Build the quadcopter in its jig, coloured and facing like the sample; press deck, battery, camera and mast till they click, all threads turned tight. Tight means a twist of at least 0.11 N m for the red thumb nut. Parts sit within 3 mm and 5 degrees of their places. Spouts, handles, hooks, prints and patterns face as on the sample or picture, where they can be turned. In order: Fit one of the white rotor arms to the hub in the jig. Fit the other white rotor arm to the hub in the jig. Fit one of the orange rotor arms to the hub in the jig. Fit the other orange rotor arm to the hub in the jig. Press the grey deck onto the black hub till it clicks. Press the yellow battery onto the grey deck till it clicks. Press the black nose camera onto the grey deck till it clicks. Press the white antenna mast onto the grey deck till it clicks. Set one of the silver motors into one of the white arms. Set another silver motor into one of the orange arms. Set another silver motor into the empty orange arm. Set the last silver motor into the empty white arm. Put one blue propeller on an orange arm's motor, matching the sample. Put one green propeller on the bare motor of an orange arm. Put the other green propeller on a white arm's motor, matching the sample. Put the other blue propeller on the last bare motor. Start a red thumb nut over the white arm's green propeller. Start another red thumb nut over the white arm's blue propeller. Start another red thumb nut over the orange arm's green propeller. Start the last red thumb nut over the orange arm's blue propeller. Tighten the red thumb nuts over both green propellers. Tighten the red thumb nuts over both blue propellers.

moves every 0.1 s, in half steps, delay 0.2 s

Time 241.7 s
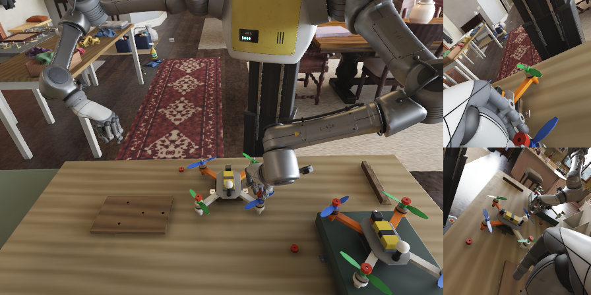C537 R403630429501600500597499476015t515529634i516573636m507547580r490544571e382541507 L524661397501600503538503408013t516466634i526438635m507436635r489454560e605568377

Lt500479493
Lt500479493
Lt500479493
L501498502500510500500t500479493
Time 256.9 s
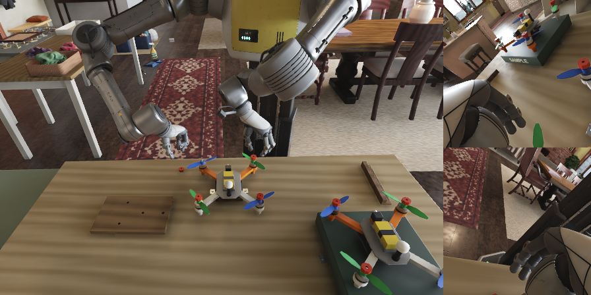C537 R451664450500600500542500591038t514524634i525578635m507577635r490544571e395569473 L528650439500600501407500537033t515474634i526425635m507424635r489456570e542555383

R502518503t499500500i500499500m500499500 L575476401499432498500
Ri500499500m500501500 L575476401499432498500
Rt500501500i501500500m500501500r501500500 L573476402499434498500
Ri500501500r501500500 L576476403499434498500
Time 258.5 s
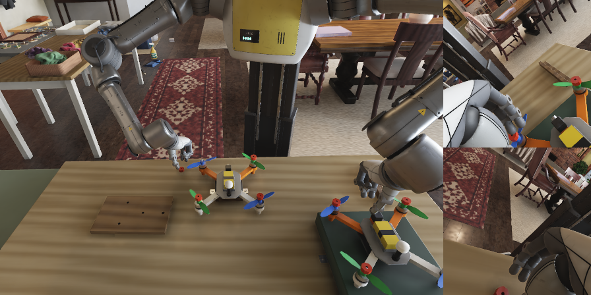C537 R453672451500600500541500591035t514525634i525576635m507576635r490544571e397573473 L587630357500600501495501400033t515474634i525425635m507425635r489457571e630526380

L498498504
hold
hold
hold
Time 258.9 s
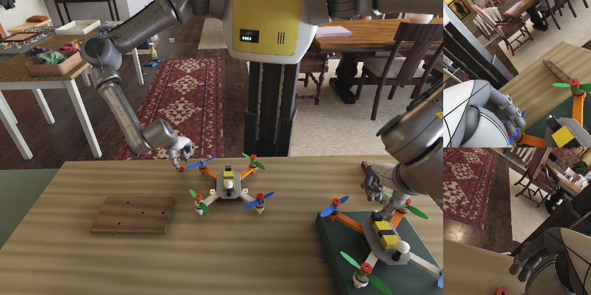C537 R453672451500600500541500591035t514525634i525576635m507576635r490544571e397573473 L588630356500600500497500400033t515474634i525425635m507425635r489457571e630526380

R498500501 L497498502
hold
hold
R500498503
hold
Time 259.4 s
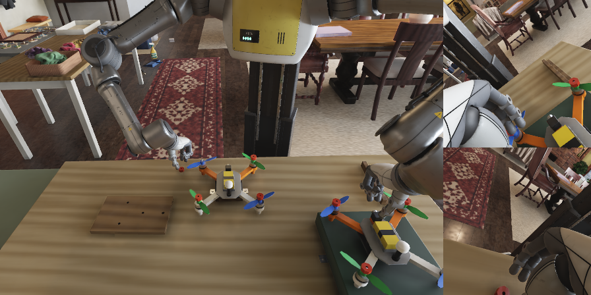C537 R452672450500600500541500591035t514525634i525576635m507576635r490544571e397573473 L587630356500600500497500400033t515474634i525425635m507425635r489457571e630526380

R500500503
R500514503501502502500
R500530503
R501536502500502500500
R500532503
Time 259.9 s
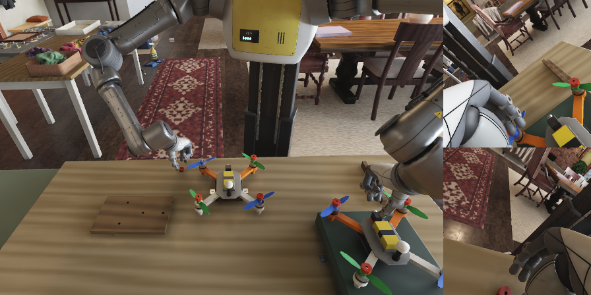C537 R452675451500600501541500591035t514525634i525576635m507576635r490544571e398575472 L587630356500600500497500400033t515474634i525425635m507425635r489457571e630526380

R500518503
hold
hold
hold
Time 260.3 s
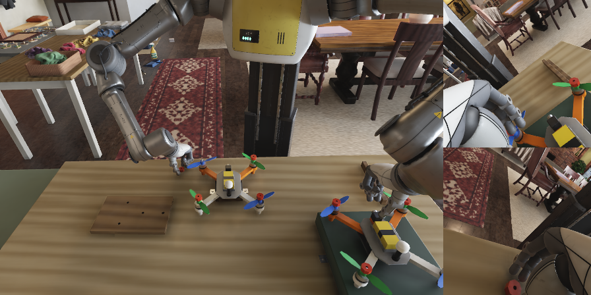C537 R452680451500600500542500591035t514525634i525576635m507576635r490544571e399578472 L587630356500600500497500400033t515474634i525425635m507425635r489457571e630526380

Rt500503500i500497500m500497500
Rt501504500i500495500m500495500
R501500502t501504500m500495500
Rt501504500i500495500m500495500
Ri500495500m500495500
Rt500503500i500495500m500495500
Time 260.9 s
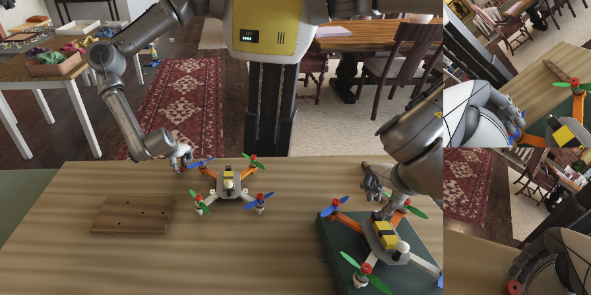C537 R452680451500600500542500591026t515529634i525572635m507571635r490544571e399578472 L587630356500600500497500400033t515474634i525425635m507425635r489457571e630526380

Rt500503500i500495500m500495500
Rt501503500i500495500m500495500
Rt500499500i500495500m500495500
Rt500501500i500499500m500499500
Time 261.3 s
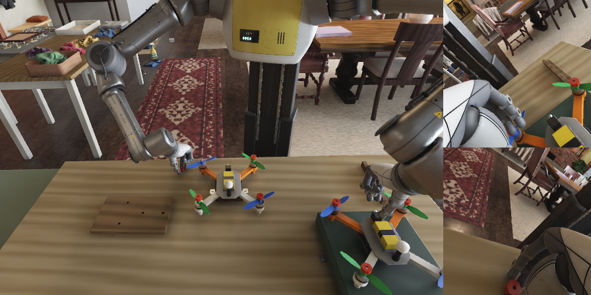C537 R452680451500600500542500591018t515532634i526566636m507565636r490544571e399578472 L587630356500600500497500400033t515474634i525425635m507425635r489457571e630526380

Rt501510498i499497499m500497498r500500499
Rt502520494i499494497m499494496r500500497
Rt502523492i498491496m499491495
Rt502520493i498490496r500500497
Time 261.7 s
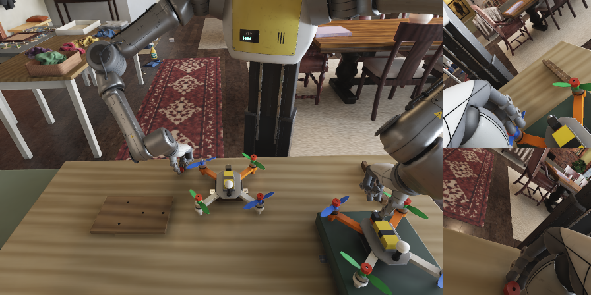C537 R452680451500600500542500591015t516533634i526564636m507563635r490544571e399578472 L587630356500600500497500400033t515474634i525425635m507425635r489457571e630526380

R500488503t502520493i498489496m500489495r500500497
R500468503t501519494i498488496r500500497
R500442500t501519494r500500497
R501418502t501520494m499490496r500500497
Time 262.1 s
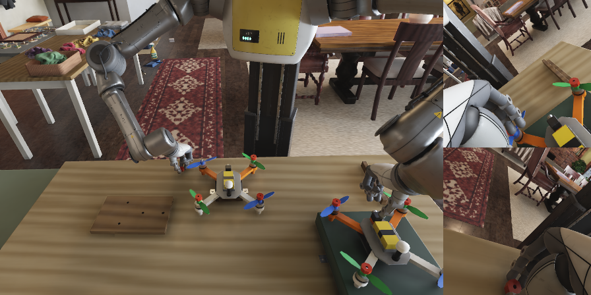C537 R452678451500600500542500591013t516535634i526564635m507563635r490544567e398576473 L587630356500600500497500400033t515474634i525425635m507425635r489457571e630526380

R508406501500492500500t501520493i498489496r500501497
R525404497500478500500t501520493r500501497
R546424492503460500500t501520493
R567456487503442500500t501520493r499501498
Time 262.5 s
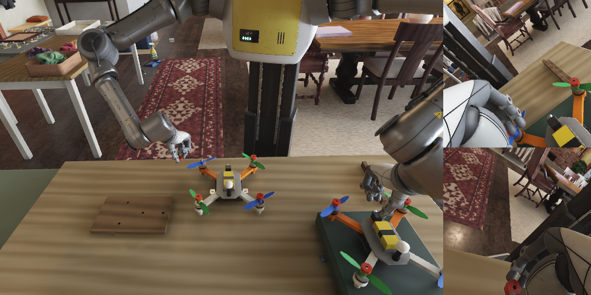C537 R453661450500600499538501593013t516534634i526564635m506563635r490544563e394565471 L587630356500600500497500400033t515474634i525425635m507425635r489457571e630526380

R579486484501432502500t501520493
R577504485501432502500t501520493r500502499
R562518488501444502500t501520493
R537530494500466500500t501520493r500501500
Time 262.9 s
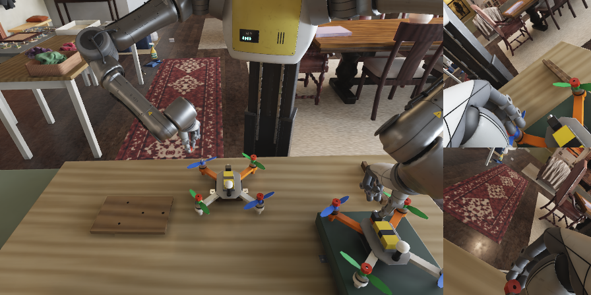C537 R468653447500600500495500600013t516535634i526564635m506563635r489546560e408567451 L587630356500600500497500400033t515474634i525425635m507425635r489457571e630526380

R516530501500484500500t501520493
Rt501520493
R500502503t501520493
R498498501499500498500t501520493
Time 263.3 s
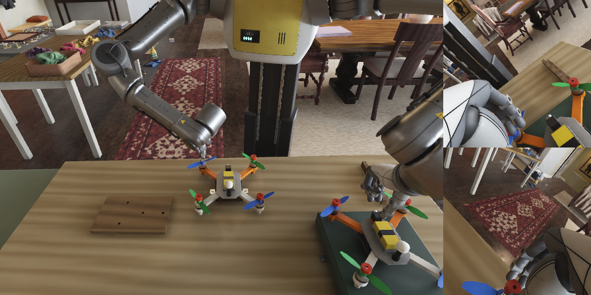C537 R475659446499600500473499596013t516535634i526564635m506563635r489547560e415571445 L588630356500600500497500400033t515474634i525425635m507425635r489457571e630526380

R501498502t501520493
R501504502t500520493
R498512501502500499500t500520493
R496516501t500520493
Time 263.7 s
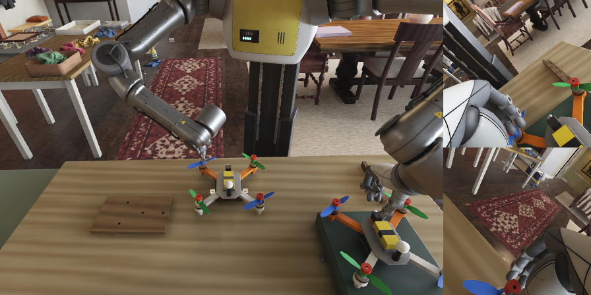C537 R475659446500600500472500596013t516535634i526564635m506563635r489547560e416572445 L588630356500600500497500400033t515474634i525425635m507425635r489457571e630526380

R497516502t500520493
R500510503t500520493
R500504503t500520493
Rt500520493
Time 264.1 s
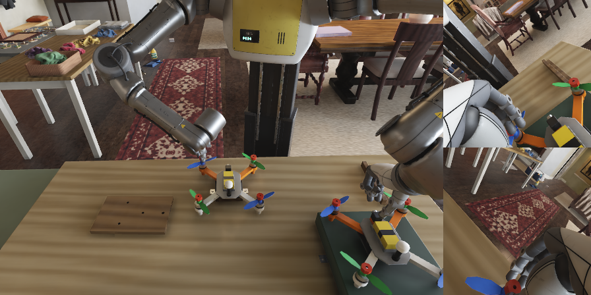C537 R475662446500600501472499596013t516535634i526564635m506563635r489547560e416573445 L588630356500600500497500400033t515474634i525425635m507425635r489457571e630526380

Rt500520493
Rt500520493
Rt500520493
Rt500520493
R497498502t500520493
Rt500520493
Rt499520493
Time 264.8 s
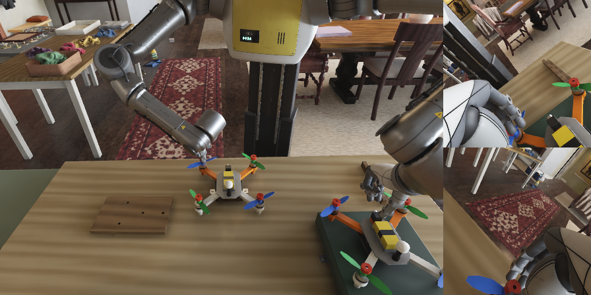C537 R474662445500600501472499596013t516535634i526564635m506563635r489547560e416573445 L588630356500600500497500400033t515474634i525425635m507425635r489457571e630526380

Rt499520493
Rt499520493
R500500503500504500500t499520493
R500500503500520500500t499520493
R500498503500538500500t499520493
R498498504500562500500t499520493e464504542
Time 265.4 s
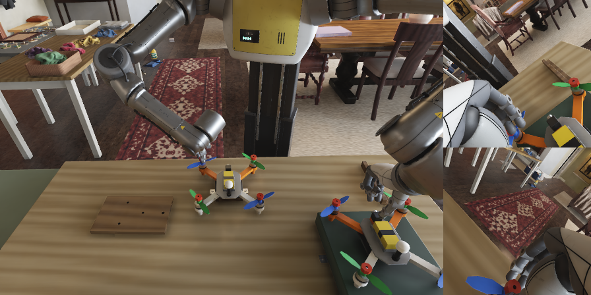C537 R474662445500600501475499597013t516535634i526564635m506563635r489547560e416573446 L588630356500600500497500400033t515474634i525425635m507425635r489457571e630526380

R498500504500582500500t499520493
R500498503499596498500t499520493
R500498503499604498500t499520493
R498498504499606498500t499520493
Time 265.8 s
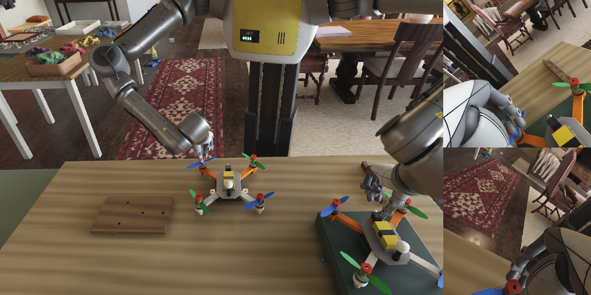C537 R475662445500600501534499594013t516535634i526564635m506563635r489547560e406575459 L588630356500600500497500400033t515474634i525425635m507425635r489457571e630526380

R500500503499606498500t499520493
R500500503499606498500t499520493
R500498503499606498500t499520493
R498498504499606498500t498520493
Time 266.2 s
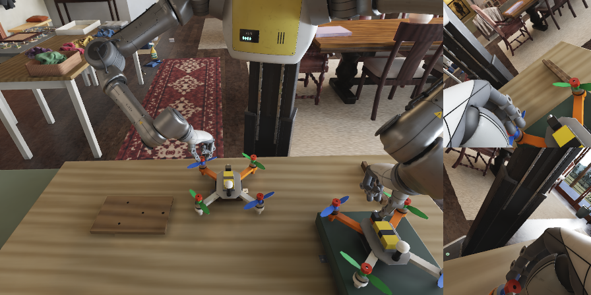C537 R475662445500600501591499541013t516535634i526564635m506563635r489547560e395576481 L587630356500600500497500400033t515474634i525425635m507425635r489457571e630526380

R500500503499606498500t498520493
R501498504499600498500t498520493e487496575
R503498505499592498500t498520493e507538600
R502498503497580500500t498520493e526568616
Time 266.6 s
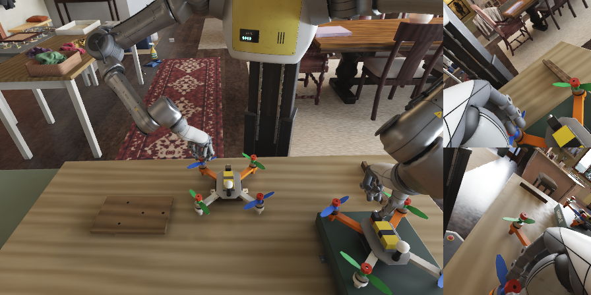C537 R474663445501600501597499475013t516535634i526564635m506563635r489547560e391574495 L587630356500600500497500400033t515474634i525425635m507425635r489457571e630526380

R500498503498564501500t498520493
R503498500498552501500t498520493e557580602
R503498498498550501500t498520493e597610627
R503498500498556501500t498520493e650636647
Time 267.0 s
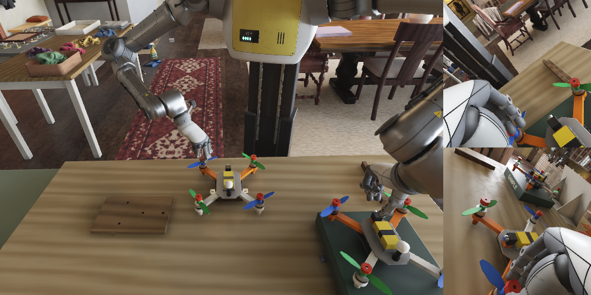C537 R475662445502600501566499425013t516534634i526563635m506563635r489547560e398589521 L587630356500600500497500400033t515474634i525425635m507425635r489457571e630526380

R503498500497568502500t498520493e717646648
R500500503498576504500t498521493e769630626
R498500504501574504500t498521493i498491497m501492497e772592580
R500500503501566504500t498521493e747554539
